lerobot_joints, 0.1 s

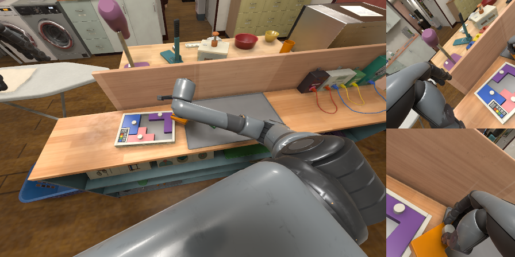R joints 25 41 -40 117 14 -90 75, 565 -161 107, 2 8 -100, 93 -37 -1, 15, tips 16 30 123, 25 60 124, 6 62 125, -13 42 57. L joints 53 65 -11 115 82 -96 20, 552 222 423, 1 0 -100, -86 51 0, 96, tips 17 13 122, 29 -106 123, 6 -107 125, -18 -107 121. Torso joints 679. Camera 115 -30 601, 50 -23 -83, -42 -91 0
{"right_j1.pos": 25.0, "right_j2.pos": 40.8, "right_j3.pos": -39.9, "right_j4.pos": 117.3, "right_j5.pos": 14.0, "right_j6.pos": -90.2, "right_j7.pos": 75.4, "right_grip.pos": 15, "right_thumb_x.pos": 16.4, "right_thumb_y.pos": 29.9, "right_thumb_z.pos": 122.9, "right_index_x.pos": 24.7, "right_index_y.pos": 60.5, "right_index_z.pos": 124.5, "right_middle_x.pos": 5.6, "right_middle_y.pos": 62.0, "right_middle_z.pos": 124.8, "right_ring_x.pos": -13.5, "right_ring_y.pos": 42.1, "right_ring_z.pos": 56.5, "left_j1.pos": 53.1, "left_j2.pos": 64.8, "left_j3.pos": -10.5, "left_j4.pos": 114.9, "left_j5.pos": 82.3, "left_j6.pos": -96.2, "left_j7.pos": 20.2, "left_grip.pos": 100, "left_thumb_x.pos": 16.9, "left_thumb_y.pos": 12.6, "left_thumb_z.pos": 122.0, "left_index_x.pos": 29.1, "left_index_y.pos": -106.0, "left_index_z.pos": 123.5, "left_middle_x.pos": 5.6, "left_middle_y.pos": -106.9, "left_middle_z.pos": 124.6, "left_ring_x.pos": -18.0, "left_ring_y.pos": -107.0, "left_ring_z.pos": 121.0, "t1.pos": 678.6}

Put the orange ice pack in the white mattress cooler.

{"right_j1.pos": 26.5, "right_j2.pos": 40.5, "right_j3.pos": -43.1, "right_j4.pos": 119.0, "right_j5.pos": 15.6, "right_j6.pos": -87.1, "right_j7.pos": 71.6, "right_grip.pos": 0, "right_thumb_x.pos": 20.7, "right_thumb_y.pos": 64.3, "right_thumb_z.pos": 107.2, "right_index_x.pos": 23.7, "right_index_y.pos": 42.4, "right_index_z.pos": 117.3, "right_middle_x.pos": 5.6, "right_middle_y.pos": 42.7, "right_middle_z.pos": 115.5, "right_ring_x.pos": -13.4, "right_ring_y.pos": 42.1, "right_ring_z.pos": 56.4, "left_j1.pos": 53.0, "left_j2.pos": 64.8, "left_j3.pos": -10.5, "left_j4.pos": 114.9, "left_j5.pos": 82.3, "left_j6.pos": -96.1, "left_j7.pos": 20.2, "left_grip.pos": 100, "left_thumb_x.pos": 16.8, "left_thumb_y.pos": 12.6, "left_thumb_z.pos": 122.0, "left_index_x.pos": 29.1, "left_index_y.pos": -106.0, "left_index_z.pos": 123.5, "left_middle_x.pos": 5.6, "left_middle_y.pos": -106.9, "left_middle_z.pos": 124.6, "left_ring_x.pos": -18.0, "left_ring_y.pos": -107.0, "left_ring_z.pos": 121.0, "t1.pos": 678.7}
